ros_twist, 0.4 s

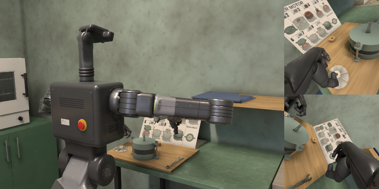R 452 -177 178, 43 5 -90, 66 66 35, 12, tips 17 28 106, 17 66 108, 7 44 74, -10 40 66, -21 39 60. L 437 167 74, -12 -31 -95, -89 46 -4, 24, tips 17 -19 106, 16 -75 108, 6 -43 74, -10 -40 66, -22 -39 59. Base. Camera -832 -853 595, 82 56 -15, 56 -83 -2

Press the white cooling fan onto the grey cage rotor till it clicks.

right_twist: {linear: {x: -0.001, y: 0.000, z: 0.000}, angular: {x: 0.00, y: 0.00, z: 0.00}}
right_gripper: {position: 0.012}
right_thumb: {thumb_x: 0.000, thumb_y: 0.000, thumb_z: 0.000}
right_index: {index_x: 0.000, index_y: 0.000, index_z: 0.000}
right_middle: {middle_x: 0.000, middle_y: 0.000, middle_z: 0.000}
right_ring: {ring_x: 0.000, ring_y: 0.000, ring_z: 0.000}
right_little: {little_x: 0.000, little_y: 0.000, little_z: 0.000}
left_twist: {linear: {x: -0.029, y: 0.007, z: -0.037}, angular: {x: -0.10, y: 0.01, z: 0.54}}
left_gripper: {position: 0.024}
left_thumb: {thumb_x: 0.000, thumb_y: 0.000, thumb_z: 0.000}
left_index: {index_x: 0.000, index_y: 0.000, index_z: 0.000}
left_middle: {middle_x: 0.000, middle_y: 0.000, middle_z: 0.000}
left_ring: {ring_x: 0.000, ring_y: 0.000, ring_z: 0.000}
left_little: {little_x: 0.000, little_y: 0.000, little_z: 0.000}
cmd_vel: {linear: {x: 0.000, y: 0.000}, angular: {z: 0.000}}
